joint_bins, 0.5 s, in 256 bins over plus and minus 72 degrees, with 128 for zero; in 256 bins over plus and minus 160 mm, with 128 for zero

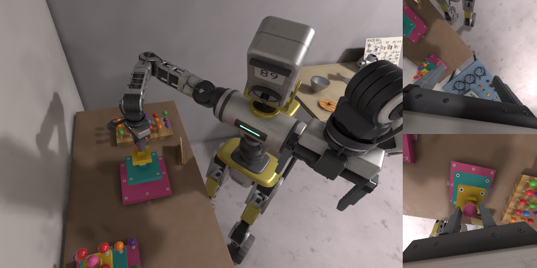R joints 42 93 -37 131 95 -93 -128, 295 -353 257, 0 0 -100, -21 -98 0, 39. L joints 166 30 -130 78 148 -112 37, 345 209 606, 0 0 -100, 0 100 0, 110. Torso joints 463. Base. Camera 676 163 962, -60 -37 -71, -60 80 9

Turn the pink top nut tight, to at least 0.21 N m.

128 128 128 128 128 128 147 1 128 128 128 128 128 128 128 255 128 128 128 128
